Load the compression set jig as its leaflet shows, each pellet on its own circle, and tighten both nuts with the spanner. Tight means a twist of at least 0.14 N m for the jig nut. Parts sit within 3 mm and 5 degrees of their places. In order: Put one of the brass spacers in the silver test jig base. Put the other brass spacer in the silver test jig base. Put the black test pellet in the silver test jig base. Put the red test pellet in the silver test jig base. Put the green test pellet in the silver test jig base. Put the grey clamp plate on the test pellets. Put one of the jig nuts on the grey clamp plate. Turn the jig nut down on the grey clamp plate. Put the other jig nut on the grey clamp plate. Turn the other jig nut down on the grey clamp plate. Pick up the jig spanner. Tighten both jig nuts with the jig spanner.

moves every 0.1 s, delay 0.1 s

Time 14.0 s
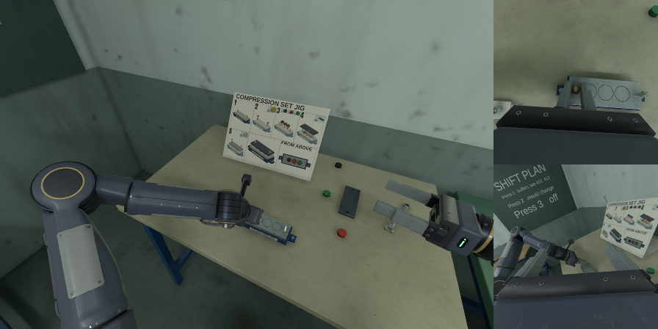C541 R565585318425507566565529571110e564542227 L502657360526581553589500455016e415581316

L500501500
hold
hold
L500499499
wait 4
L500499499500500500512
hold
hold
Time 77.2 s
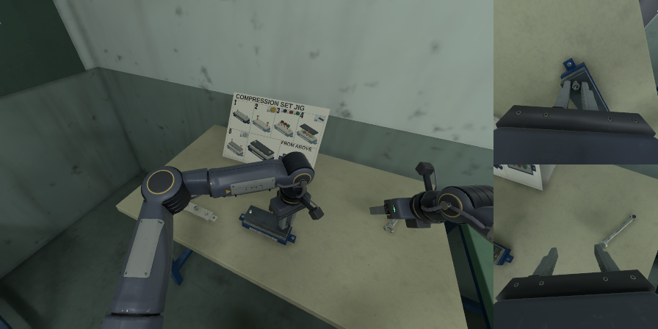C541 R597631343497583556600500505067e604559235 L529652345500600500418500443019e452598332

L499499499500440500500e499492497
L499499499501440500500
L499499499500440500500
L499498499500440500500
L499499499500440500500e501491496
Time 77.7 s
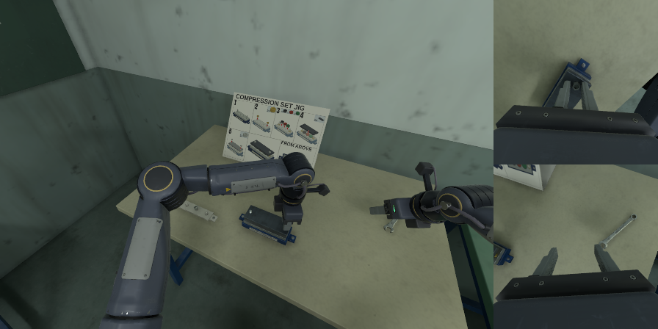C541 R597631343497583556600500505067e604559235 L529652345500600500512500401019e452592330

L499499499500439500500
L499499499500440500500
L500499499500441500500
L500499499501439500500e503490495
L499499499500440500500
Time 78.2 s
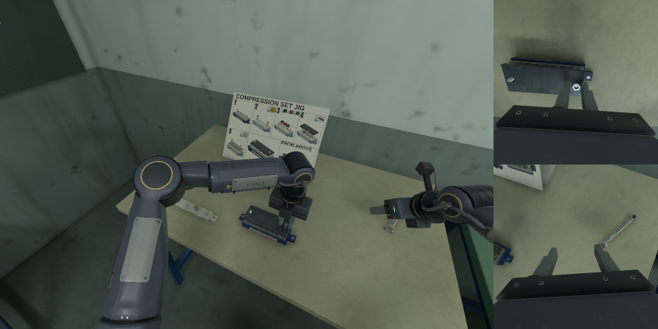C541 R597631343497583556600500505067e604559235 L529652345500600500594500465019e453586327

L499499499500441500500
L499499500500440500500
L499499499500439500500
L499499499500440500500
L499500499500444500500
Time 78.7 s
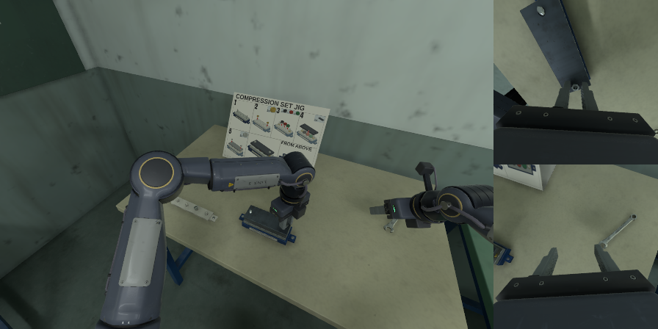C541 R597631343497583556600500505067e604559235 L529651345500600500574500567019e454580323

L499499499500464500500
L498499499500487500500
hold
hold
L500499499500500500490
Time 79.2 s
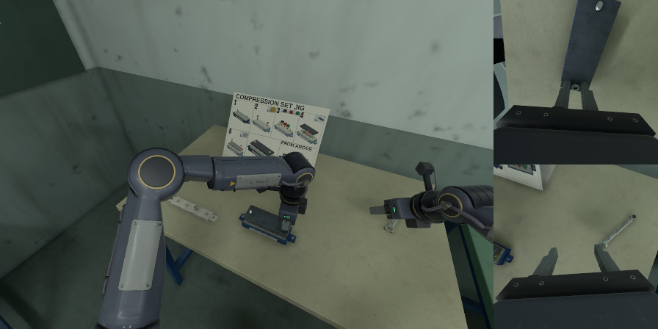C541 R597631343497583556600500505067e604559235 L529652345500600500529500596019e456576321

hold
hold
hold
L499500500500504500500
L499500500500525500500e496508506
